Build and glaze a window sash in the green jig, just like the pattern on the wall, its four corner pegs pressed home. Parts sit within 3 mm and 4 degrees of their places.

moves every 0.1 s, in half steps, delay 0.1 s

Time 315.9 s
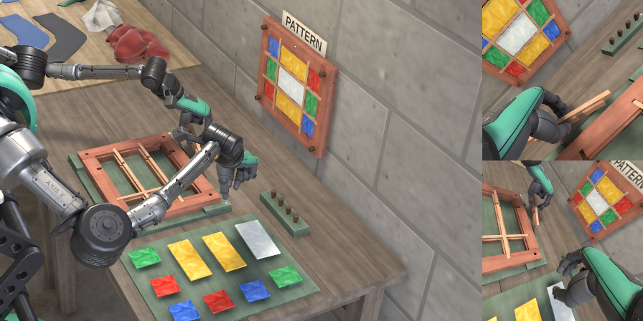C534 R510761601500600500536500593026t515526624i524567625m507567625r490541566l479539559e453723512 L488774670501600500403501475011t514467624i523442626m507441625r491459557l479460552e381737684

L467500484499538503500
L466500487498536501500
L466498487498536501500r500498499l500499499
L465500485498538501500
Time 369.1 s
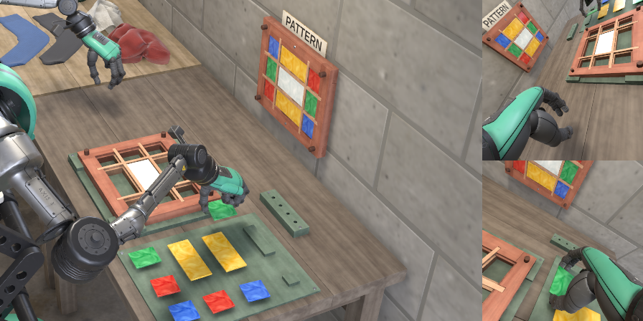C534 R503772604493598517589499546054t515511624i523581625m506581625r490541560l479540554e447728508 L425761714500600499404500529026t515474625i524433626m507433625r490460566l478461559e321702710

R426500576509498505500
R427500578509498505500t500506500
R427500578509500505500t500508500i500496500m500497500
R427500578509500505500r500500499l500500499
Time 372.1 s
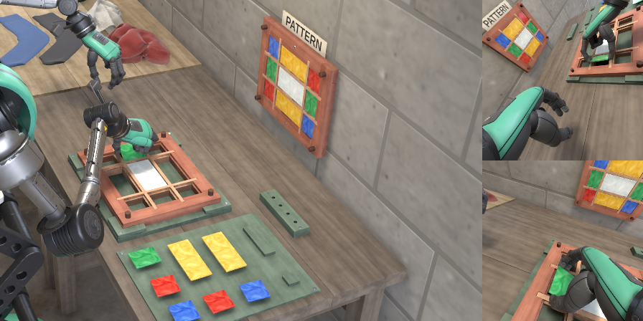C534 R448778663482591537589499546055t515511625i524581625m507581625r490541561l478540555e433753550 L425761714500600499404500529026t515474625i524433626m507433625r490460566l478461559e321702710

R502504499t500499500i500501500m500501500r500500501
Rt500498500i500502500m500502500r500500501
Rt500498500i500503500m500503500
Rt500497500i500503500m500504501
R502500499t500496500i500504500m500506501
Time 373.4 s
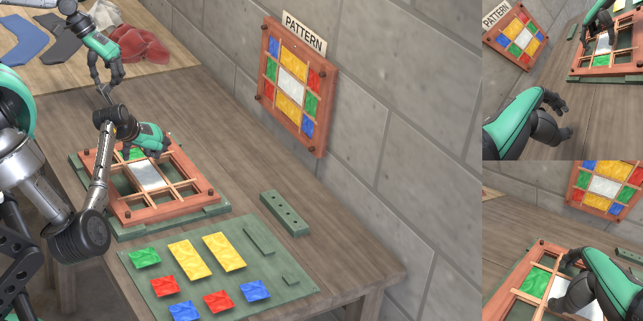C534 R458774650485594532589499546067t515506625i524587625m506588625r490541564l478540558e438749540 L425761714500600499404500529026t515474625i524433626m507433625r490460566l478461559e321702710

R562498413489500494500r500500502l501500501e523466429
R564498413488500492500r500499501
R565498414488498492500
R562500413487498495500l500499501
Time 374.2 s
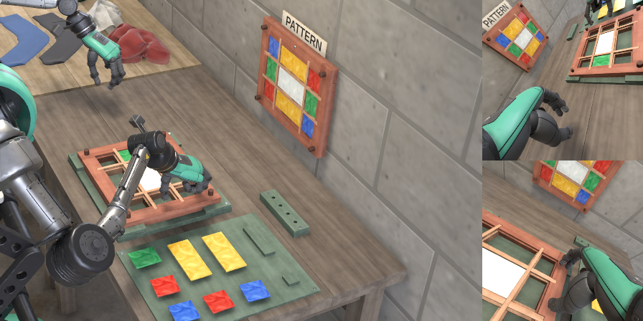C534 R484774613493599515588499547067t515506625i524587625m506588625r490540566l478539560e444734511 L425761714500600499404500529026t515474625i524433626m507433625r490460566l478461559e321702710

R562500413489500494500e503446448
R562500413489500494500
R563502415489500494500
R560510419489500494500
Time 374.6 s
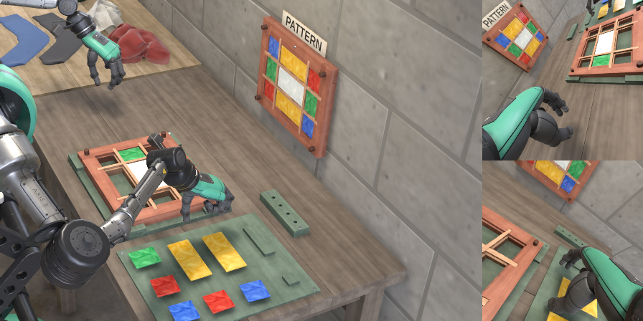C534 R498774594498600507588499547067t515506625i524587625m506588625r490540566l478539560e444723500 L425761714500600499404500529026t515474625i524433626m507433625r490460566l478461559e321702710

R546528436491500495500
R529540457494500496500
R514530478
hold
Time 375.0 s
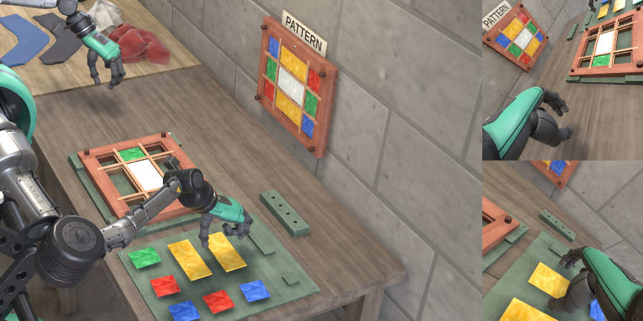C534 R508780580501600501588499547067t515506625i524587625m506588625r490540566l478539560e443718495 L425761714500600499404500529026t515474625i524433626m507433625r490460566l478461559e321702710

hold
hold
hold
R498518501t500502500i500497500m500497500
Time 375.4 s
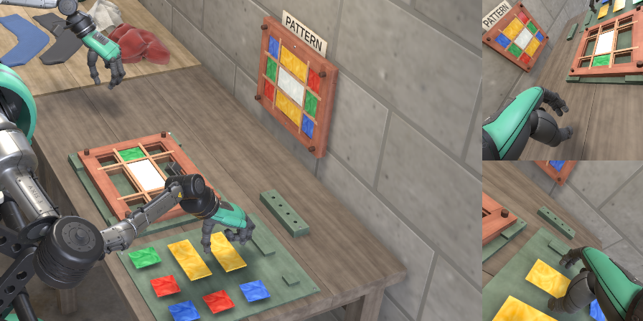C534 R508781579501600500588499547067t515506625i524587625m506588625r490540566l478539560e442719495 L425761714500600499404500529026t515474625i524433626m507433625r490460566l478461559e321702710

R498532501t500508500i500492500m500492500
R498526501t500501500i499499500m500499500
Rt500510500i499496500m500496500r500500499l501501499
Rt500501500r500501500l501500500
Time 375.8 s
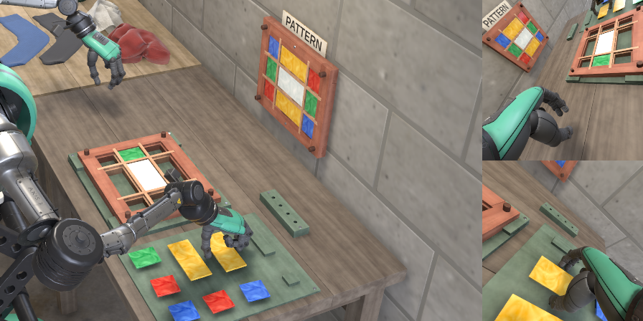C534 R508786579501600500588499547057t515510625i524582625m506583625r490540566l478539560e442721496 L425761714500600499404500529026t515474625i524433626m507433625r490460566l478461559e321702710

Rt500503500i500495500m500495500
Rt500503500i500495500m500495500r500500501
Rt501510499i500495500r500500499l500500499
Rt502524495i499489498m500490497r500500497l500500498
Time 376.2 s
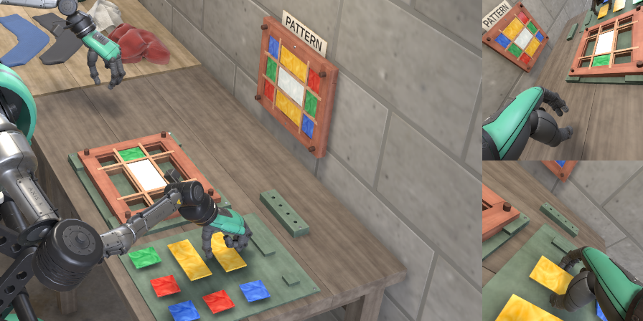C534 R508786579501600500588499547050t515514625i523579625m506579625r490541566l479539560e442721496 L425761714500600499404500529026t515474625i524433626m507433625r490460566l478461559e321702710

Rt502532492i499485497m500486496l500500497
Rt501524495i499487498m500488497r500500497
R500496500t501519496i499489498m500490498r500500497l501501497
R499482503t501514498i500492499m499493499r500500497
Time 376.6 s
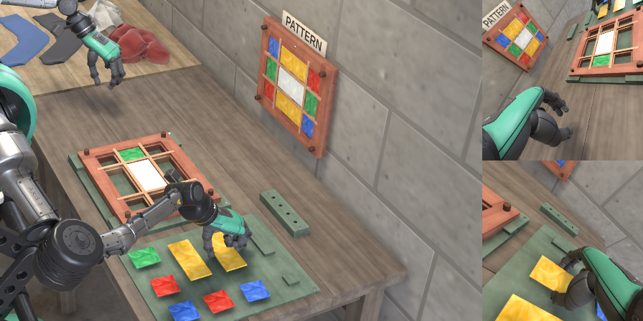C534 R508786579501600500588499547045t515518624i523577625m507577625r490540563l479539557e442721496 L425761714500600499404500529026t515474625i524433626m507433625r490460566l478461559e321702710

R495464509t501510498i500494499m499495499r500500497l501501498
R488450527503500501500t501507499i500496500m500496500r500500497l500500498
R475444548505500502500t501506500i500497500m500497500l500500498
R464454568506500504500t500505500i500498500m500498500r499501499l500501499
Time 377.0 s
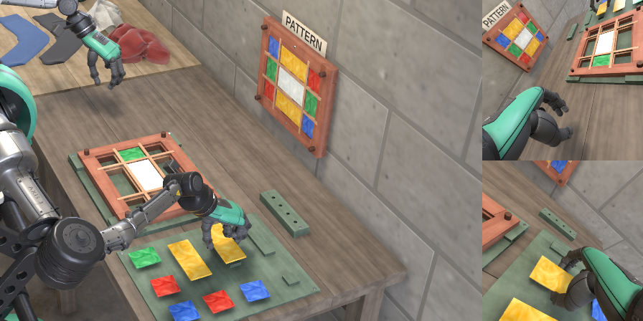C534 R507779582501600501588498547046t515516624i524577625m506577625r490540559l479540554e443720496 L425761714500600499404500529026t515474625i524433626m507433625r490460566l478461559e321702710

R460470583506500504500t500504500l500501500
R457486591507500506500t500503500m500499500r500501502l500500502e515542554
R453494593509500505500i500499500r500500503e513542560
R453498593508500503500t500503500r500500503l500499503
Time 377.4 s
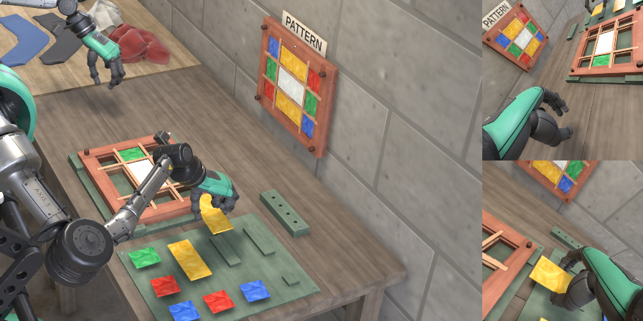C534 R499772598498600506588499547047t515516625i524577625m506578625r490541559l479541554e446727505 L425761714500600499404500529026t515474625i524433626m507433625r490460566l478461559e321702710

R453500591508500503500r500500502
R454498590509500505500m500498499
R454500590509500505500t501504499r500500501
R455500592508500503500i499498499
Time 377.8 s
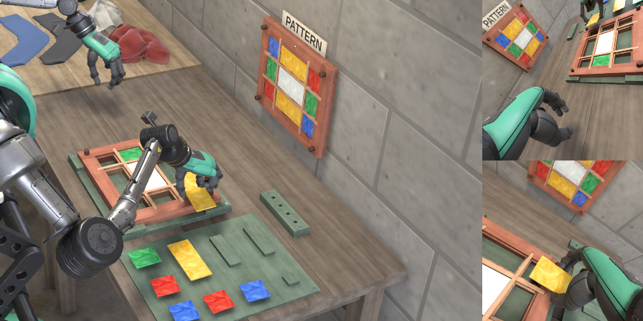C534 R489772618495599512588499547048t515515625i524578626m506578626r490541562l478540556e447736519 L425761714500600499404500529026t515474625i524433626m507433625r490460566l478461559e321702710

R453500593508498503500t501505499
R454500590508500503500t500507499i499496499m500497499r500500499l501500499e500520574
R458502584508500503500t500511499i500494500m500495499r500500497l501501498
R467510565506500504500t500512499m500494499
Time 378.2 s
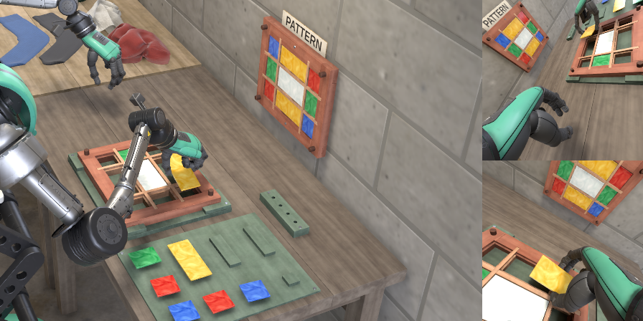C534 R480772638493598517588498547047t516516624i523578625m506578625r490541562l478540557e447742535 L425761714500600499404500529026t515474625i524433626m507433625r490460566l478461559e321702710

R477518543r500500497l500501498
R489514520t501510498m500496499r500501497l500500498
Rt501507499i499496499m500497499l500500498
Rt501505500i500497500m500498500
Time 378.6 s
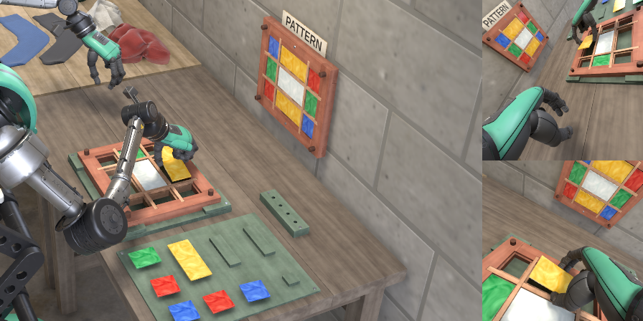C534 R475775648491598519588499547046t515517625i524577626m507577625r490541559l479541554e445744543 L425761714500600499404500529026t515474625i524433626m507433625r490460566l478461559e321702710

Rt500504500i500498500r500500501
R500500500l500500501
R498502501r500500502l500500502
R497506503498500501500t500504500r500500502
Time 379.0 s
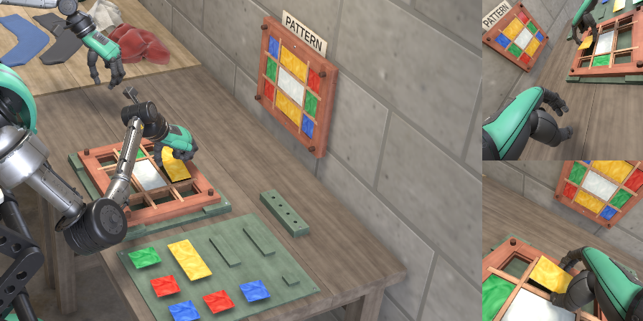C534 R475775648491598520588499547047t515516625i524577626m507578625r490542558l478541553e445744543 L425761714500600499404500529026t515474625i524433626m507433625r490460566l478461559e321702710

R499510503t500503500i500498500m500499500r500499503l501499502
R500512500i500499500l501499502
R501510497r500499502
R500508496t501503499l500500502
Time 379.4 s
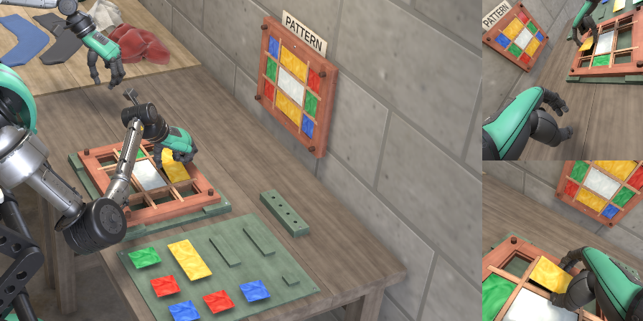C534 R474777649491598519588499547048t515515625i524578626m507578626r490541561l479540555e445745544 L425761714500600499404500529026t515474625i524433626m507433625r490460566l478461559e321702710

Rr500500501
hold
Rt500506499i499497499m499497499
Rt500509499i499495499m499495498r499501498l500500498
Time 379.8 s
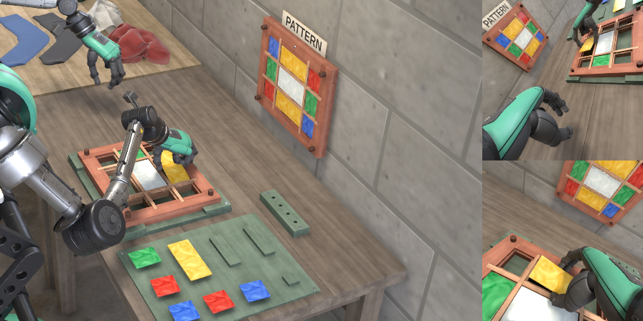C534 R474778648491598519588499547048t516515624i524578626m507578626r490540563l479540557e445745543 L425761714500600499404500529026t515474625i524433626m507433625r490460566l478461559e321702710

R500502500498500501500t500507499i499496499m500496499r500500498
Rt500502500i500499500m500499500r500500499l500500499
R499502498t500499500i501501501m501502501r500500501l500500501
Rt500498500i501502501m500503501r500500502
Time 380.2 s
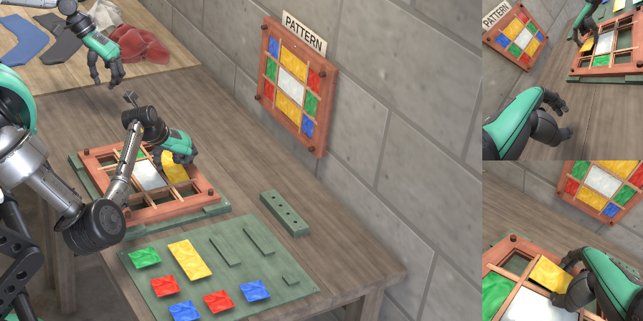C534 R474778648491598518588500547047t515516624i523577625m506577625r490541561l478540556e445745544 L425761714500600499404500529026t515474625i524433626m507433625r490460566l478461559e321702710

Rt500498500i500503500m500503501
Rt500497500i500503500m500504501
R500500500t500494500i500506500m500508501l500500501
R500488500t500494500i500506500m500511501r500500502
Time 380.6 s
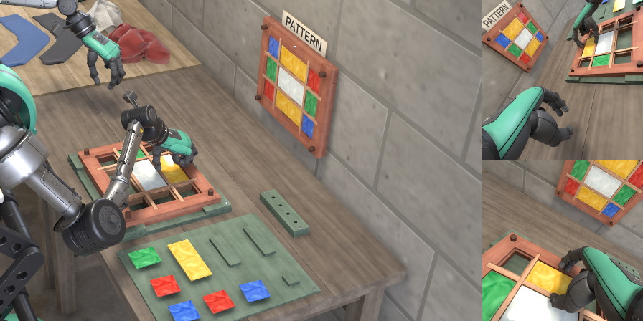C534 R474778648491598518588499547051t515513624i524580626m507578625r490541563l478540557e445745543 L425761714500600499404500529026t515474625i524433626m507433625r490460566l478461559e321702710

R504476498m500511500l500500502
R511470484m499504499r500500502
R519476463499502498500m500499499
R532486438497502497500m500497500l501499501
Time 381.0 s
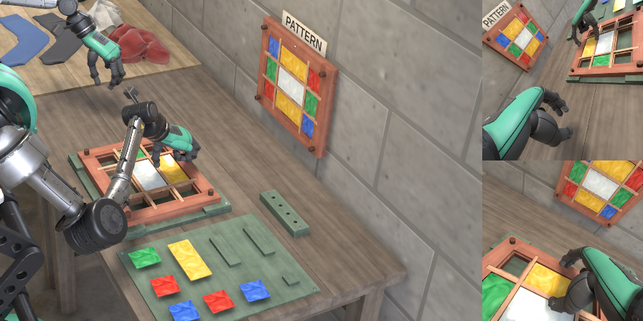C534 R475774647491598518588500547065t515508624i524586626m507589625r490541565l478540559e446744543 L425761714500600499404500529026t515474625i524433626m507433625r490460566l478461559e321702710

R543494420495502498500r500500501e511480432
R547498409495502498500e509474422
R548498407495504498500
R548498407495504498500
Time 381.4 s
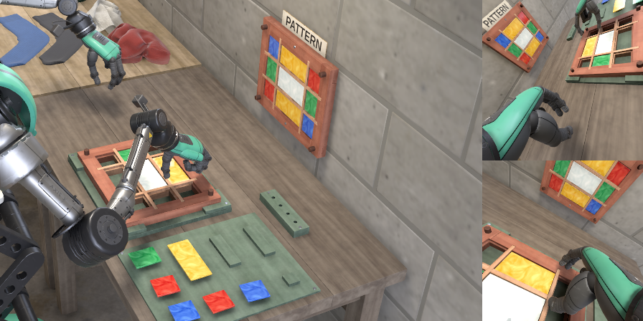C534 R483773631493599516589499546064t515507624i524586626m507587625r490541566l479539560e447740529 L425761714500600499404500529026t515474625i524433626m507433625r490460566l478461559e321702710

R548500407495502498500
R548500407494502496500
R548498407494502496500
R548498407495504498500
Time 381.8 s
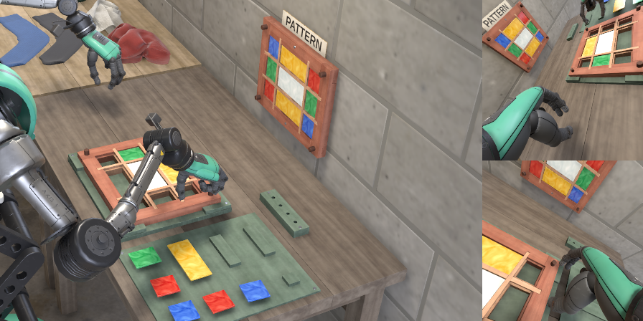C534 R493773611495599512590499544064t515507624i524586626m507586625r490541566l479539560e446734514 L425761714500600499404500529026t515474625i524433626m507433625r490460566l478461559e321702710

R549498408495504498500e494448437
R549500408495502498500
R548500407495502498500
R548498407494504496500
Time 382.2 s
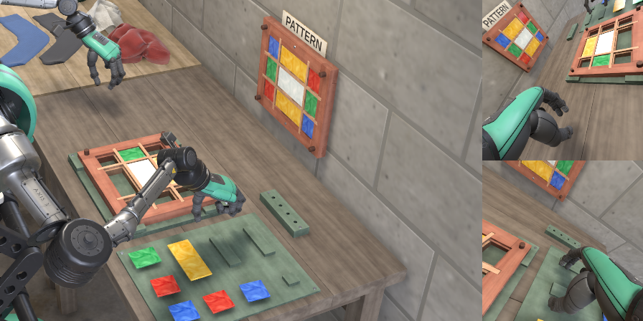C534 R504773591497600508591499542064t515507624i524586626m507586625r490541566l479539560e444723500 L425761714500600499404500529026t515474625i524433626m507433625r490460566l478461559e321702710

R548498407494504496500
R548500407495502498500
R549502408495502498500
R547510409495502498500
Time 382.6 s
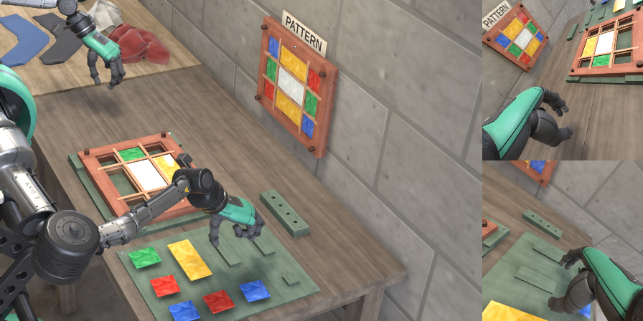C534 R514773571499600505592499540064t515507624i524586626m507586625r490541566l479539560e442712491 L425761714500600499404500529026t515474625i524433626m507433625r490460566l478461559e321702710

R545520414495504498500
R533534435
R519544459497502499500
R509532481
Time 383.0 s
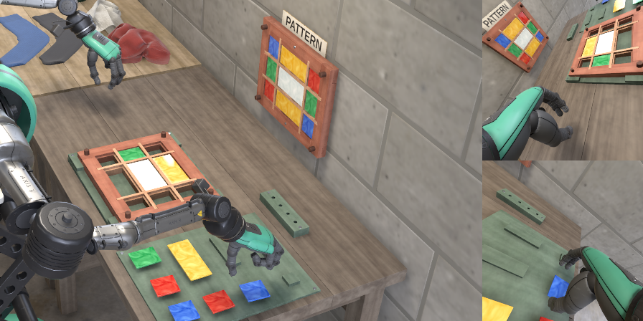C534 R523777554500600501592499538064t515507624i524586626m507586625r490541566l479539560e440706488 L425761714500600499404500529026t515474625i524433626m507433625r490460566l478461559e321702710

R502514495499500498500
hold
hold
R500514500t500504500i500499499m500497500
